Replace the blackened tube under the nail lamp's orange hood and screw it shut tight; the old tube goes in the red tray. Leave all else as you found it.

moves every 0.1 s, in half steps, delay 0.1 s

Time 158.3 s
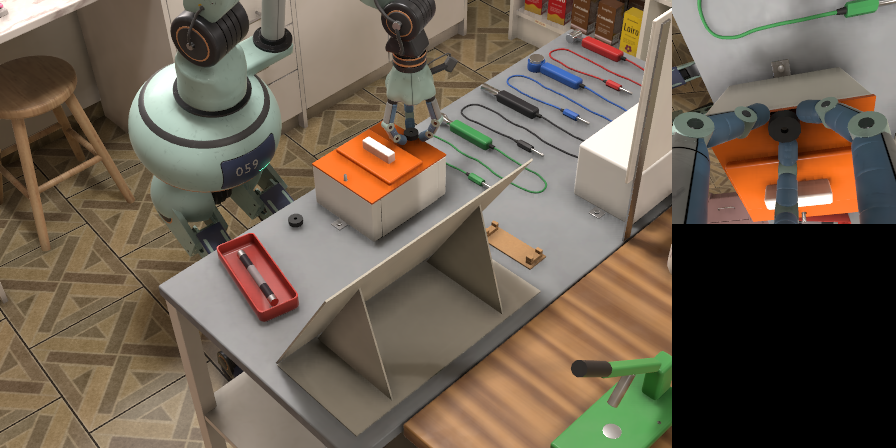C542 R521779617500600500503500400029t500478645i521509646m482515645e457669653

R497464499500494500500t500494501m493501501
R482448490500476500500t500494501i503504501m494500501
R459440478500450500500
R436456469500436500500t500498501
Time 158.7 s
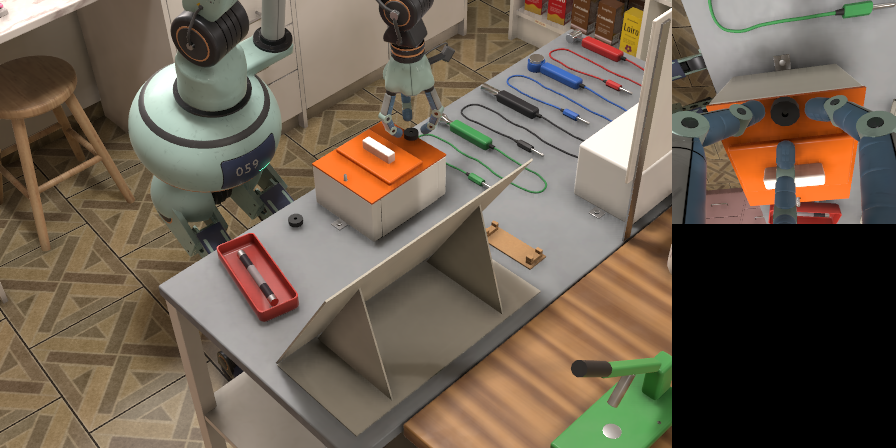C542 R520772617500600500512500401041t500472646i526514646m476515646e454667654

R418478459499434503500
R412496456499438503500
R409500455499438503500
R408500453498438501500
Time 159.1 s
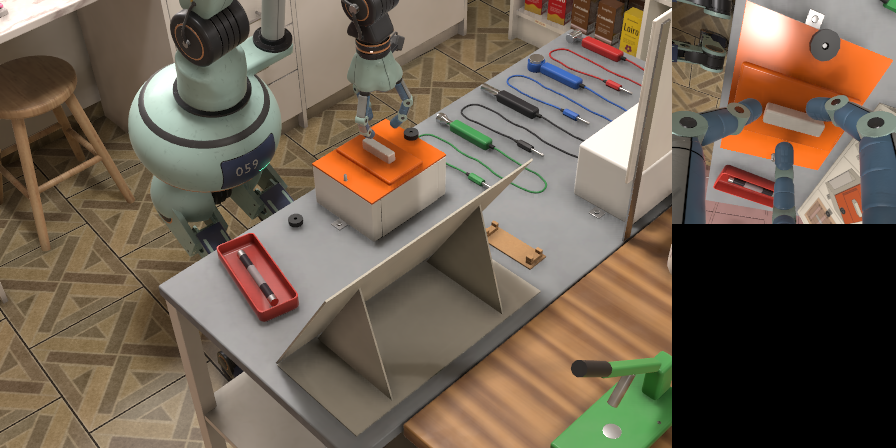C542 R503766608500600500556500417044t500470647i526515647m475515646e444663658

R411502454499440503500
R411510454499436503500
R411522454499430503500
R421540459499428503500
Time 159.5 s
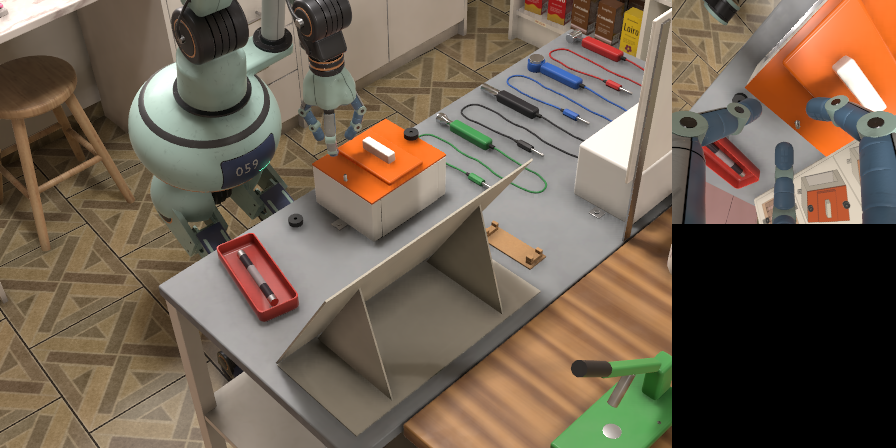C542 R481767597501600501591499458044t500470647i526515647m475515646e440662660

R429560464498424504500
R447574471497428502500
R462584481498436501500
R477574489499452503500
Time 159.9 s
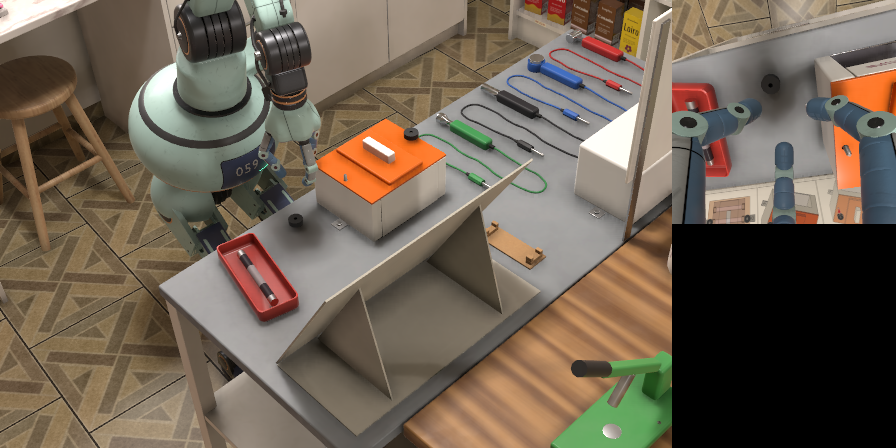C542 R469778590501600500600499505044t500470647i526515647m475515646e442664655

R489558493499470503500
R496532498498486501500
R500512500
hold
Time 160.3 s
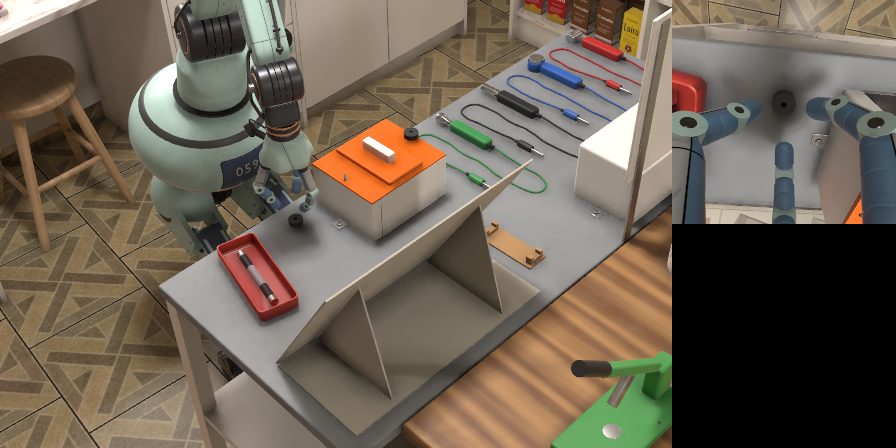C542 R466791589500600500595500530044t500470647i526515647m475515646e445667647

hold
R501514497
R502530496
R503540498
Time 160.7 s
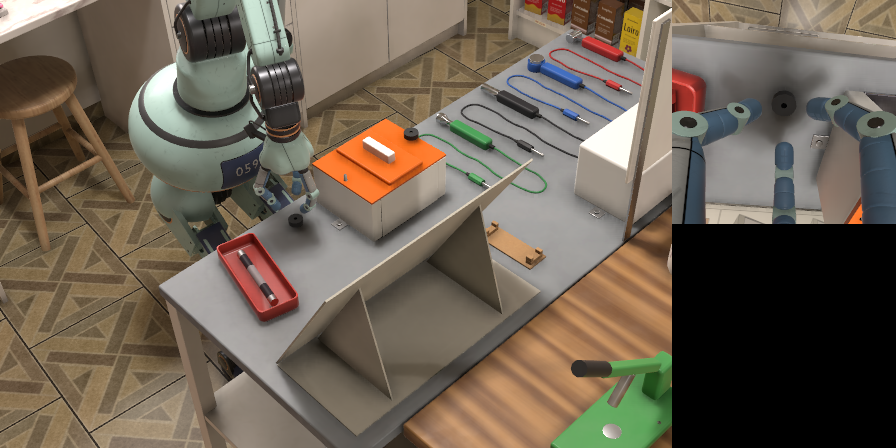C542 R466792588500600500595500530044t500470647i526515647m475515646e445667646

R502540499
R500534500
R500526500
R500516500
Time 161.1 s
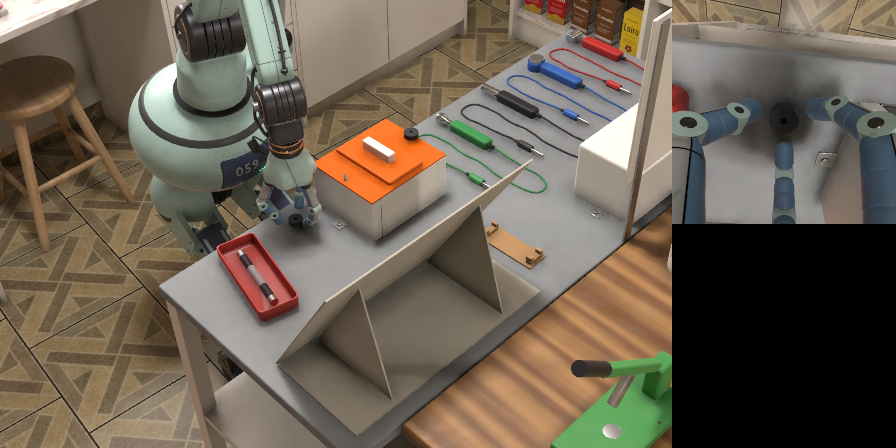C542 R466801588500600500595500530044t500470647i526515647m475515646e448671639

hold
hold
Rt500506500i494497500m505497500
Rt500512500i489494500m510494500
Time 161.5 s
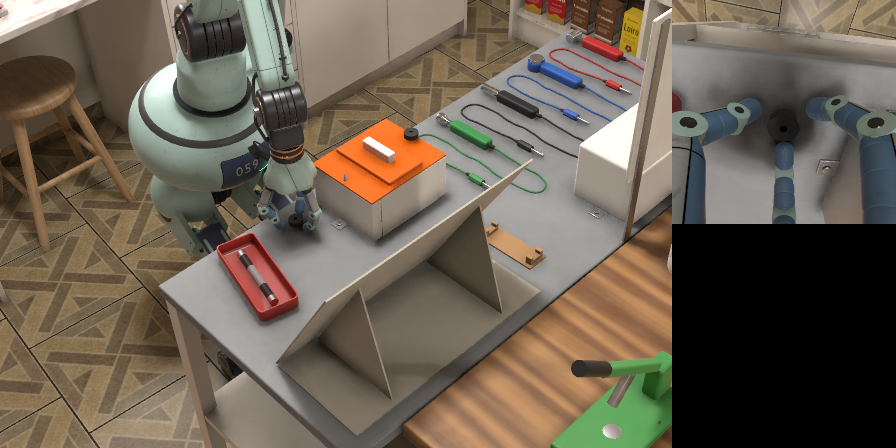C542 R466802588500600500595500530043t500470647i526515647m475515646e448671639

Rt500512500i489494500m510494500
Rt500503499i495498499m504497499
Rt500508496i489494495m510494495
Rt500514493i483490490m517490490
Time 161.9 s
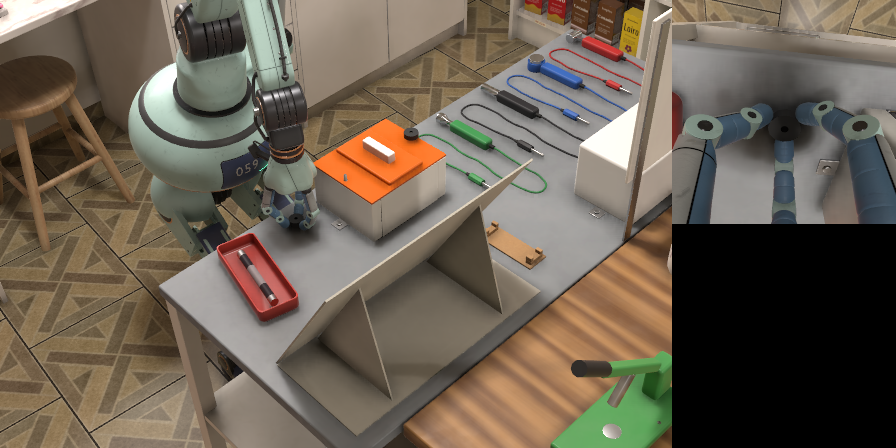C542 R466802588500600500595500530023t500481646i517510646m483510646e448671639

Rt500516492i480489488m520489488
Rt500515493m520489489
Ri482490489
hold
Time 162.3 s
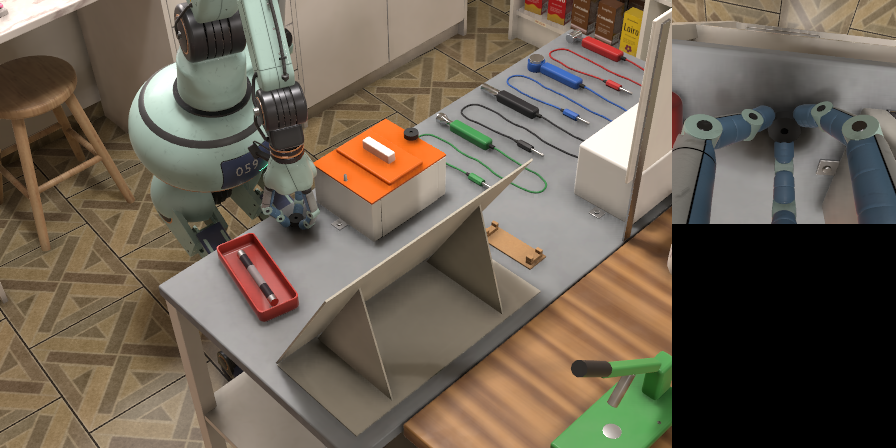C542 R466802588500600500595500530021t500483645i516509646m483510646e448671639

hold
R500478500500498500500
R502456499500490500500
R506432501500460500500
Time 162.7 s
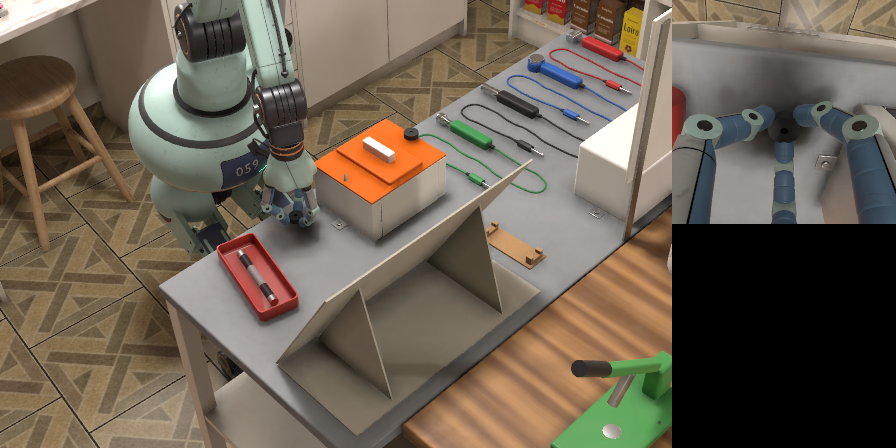C542 R466799588500600500595500531021t500483645i516508646m483510646e448670640

R510416501500430500500
R513408502500414500500
R515410502501410502500
R530422503501410502500
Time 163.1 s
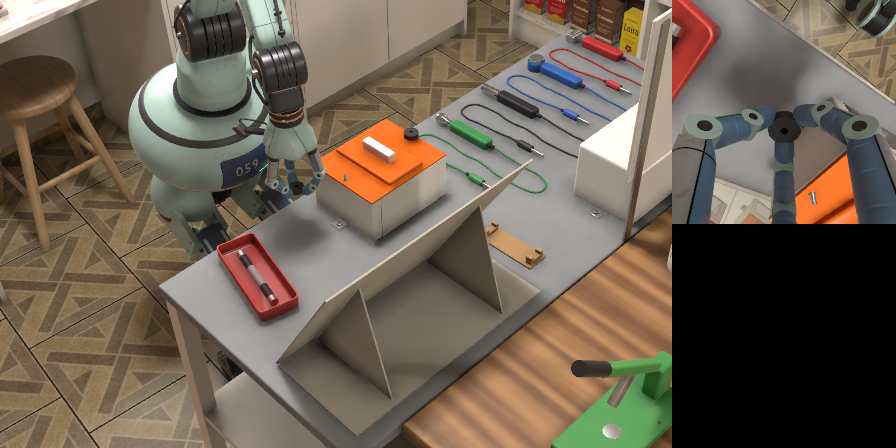C542 R468781588500600499566500575021t500483645i516508646m483510646e443665651

R546438502501410502500i481491490m519488489
R566456504501408502500
R581476506500410500500
R577498507502416499500
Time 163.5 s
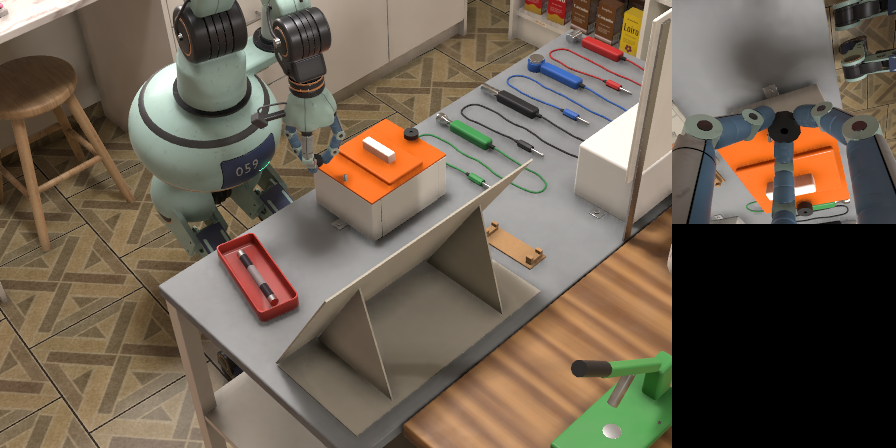C542 R480769589500600500504500600021t500483645i516509646m483510646e442663656

R563512503502426499500
R534526502500456500500
R512532500
R500522500
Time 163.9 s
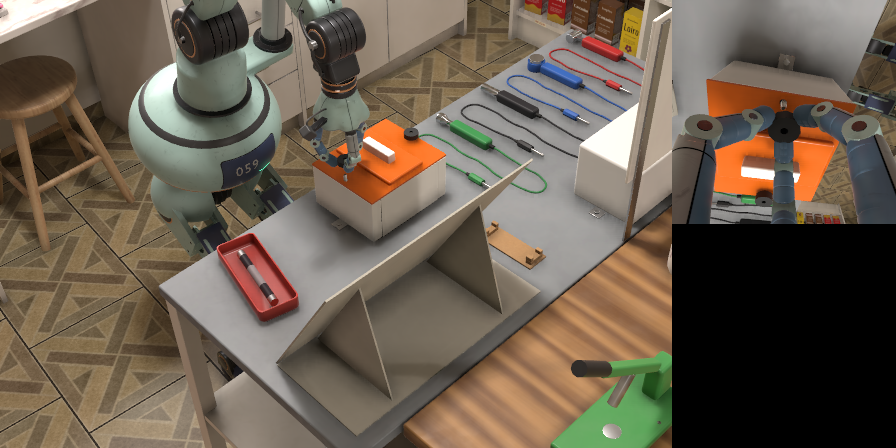C542 R491772590499600500461500592021t500483645i516509646m483510646e447666652

hold
hold
hold
R499502498
R498504497
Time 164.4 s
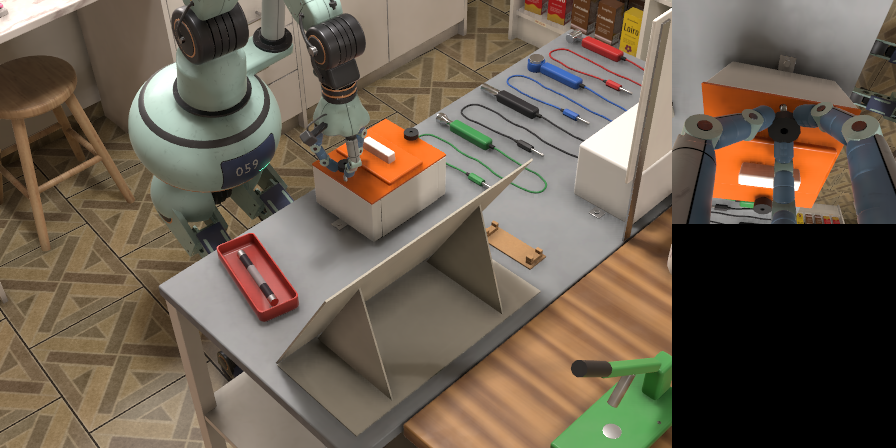C542 R491774590500600500462500592021t500483645i516509646m483510646e447666651

R498506497
R499508498
R500510500
R500510500
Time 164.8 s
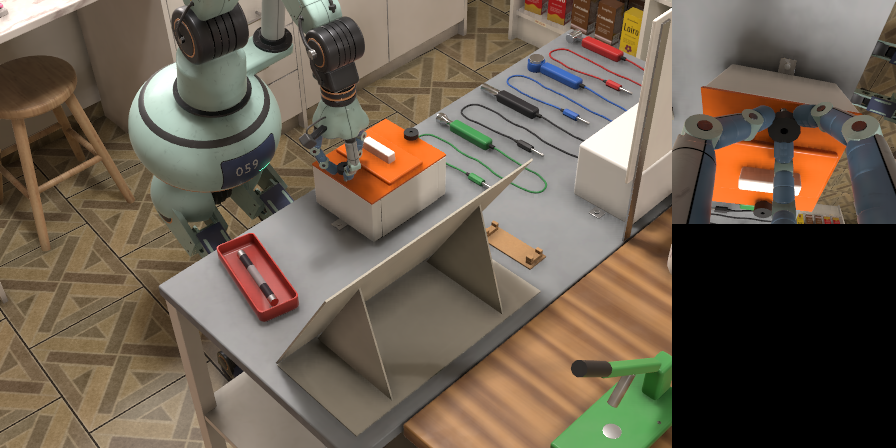C542 R490775589500600500462500592021t500483645i516509646m483510646e448666650

R500510500
R500512500
R500510500
hold
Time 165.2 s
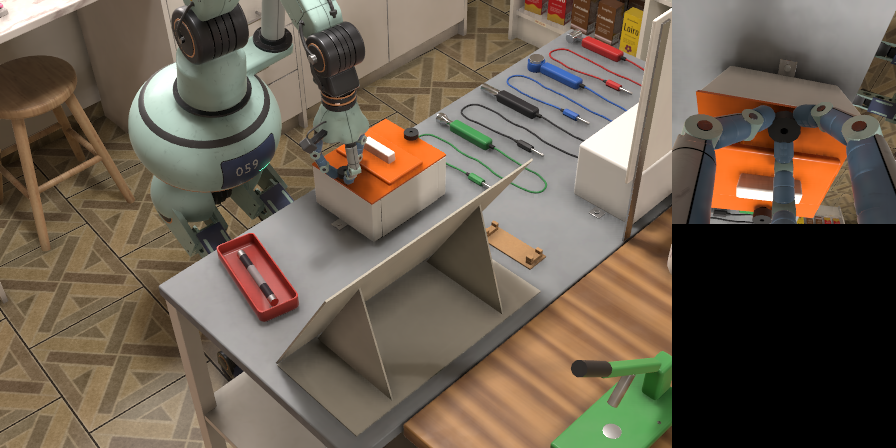C542 R490778589500600500462500592021t500482645i516509646m483509646e449667649

R501502502
hold
hold
R501502502502546499500
R500502500501592497500
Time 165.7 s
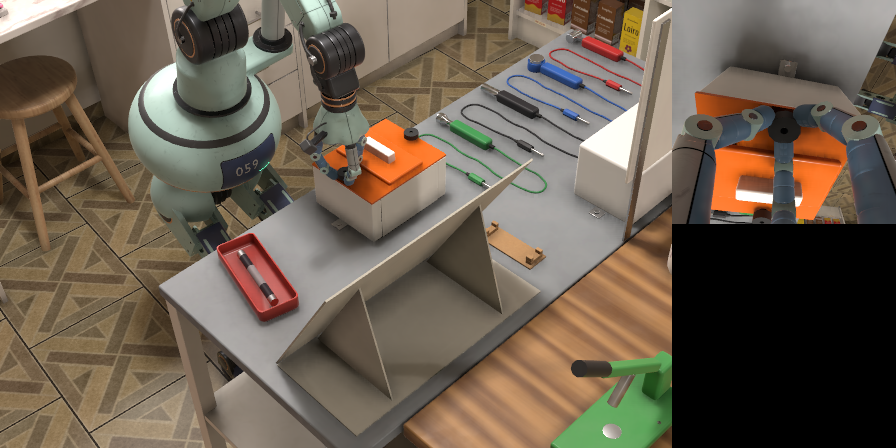C542 R490778589500600500466500594021t500482645i516508646m484510646e449667649

R500502500499610498500i481492490
R501502502500612500500
R503504501502614499500
R502504499502614499500
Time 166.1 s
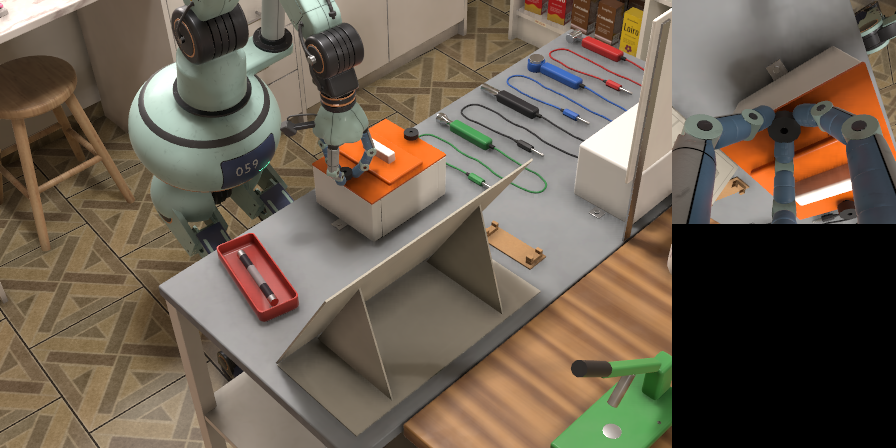C542 R490778590500600500544500590021t500482646i516508646m484510646e448667649

R502502499500612500500
R502504499500610500500t500514494i480493490
R502504499501614497500
R502502499501612497500
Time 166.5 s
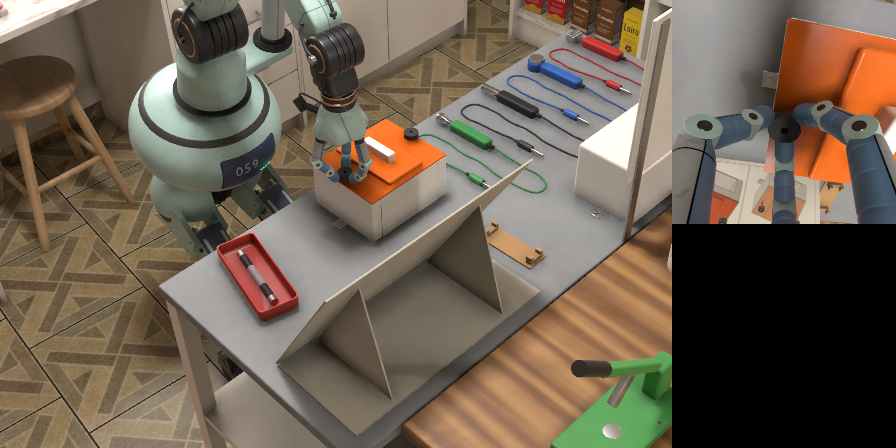C542 R490778590500600500596500527021t500482646i516508646m484510646e449667649

R502502499500612500500
R502504496500612500500
R501504497499612498500
R501504497501610497500
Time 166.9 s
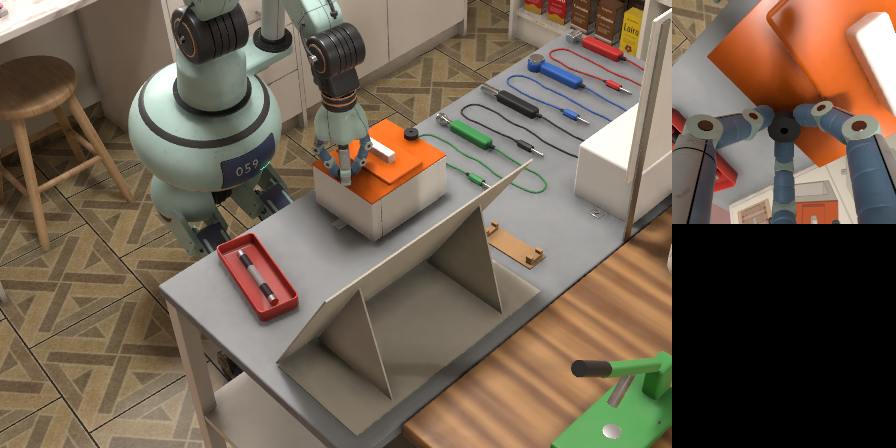C542 R490778590500600500585500447021t500482646i516508646m484510646e449667649

R501504497502614499500
R501504497500614500500
R501504497499612498500
R499504498499612498500
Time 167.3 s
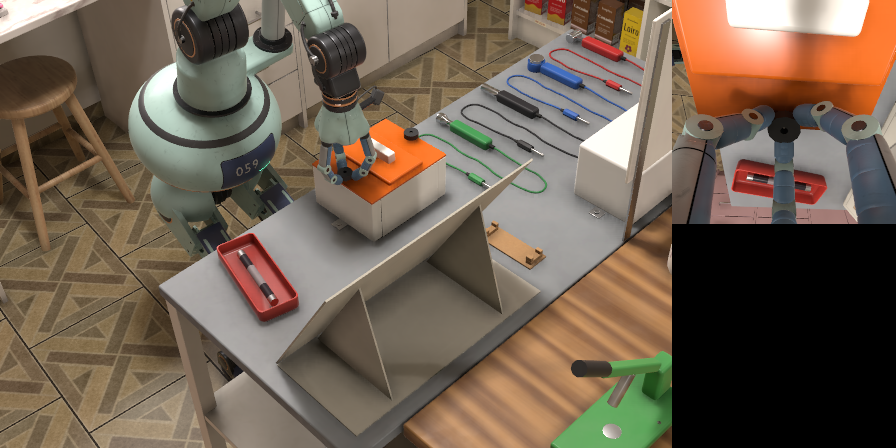C542 R491778590499600500518500402021t500482646i516508646m484510646e449667649

R498504497502614499500
R498504497502612499500
R499504498500614500500
R499504498500612500500
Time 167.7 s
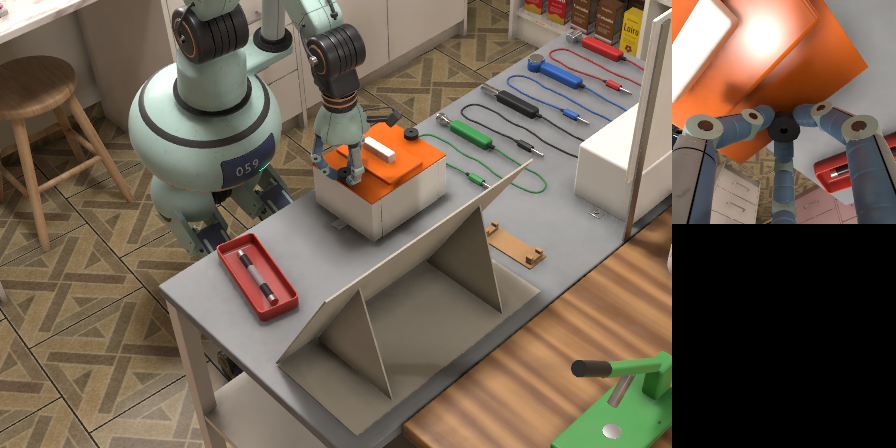C542 R491778590500600500439500421021t500482646i516508646m484509646e449667649

R497504499499612498500
R497504499499612498500
R498504501500614500500
R500504500502614499500t500511495i485495493m514491492
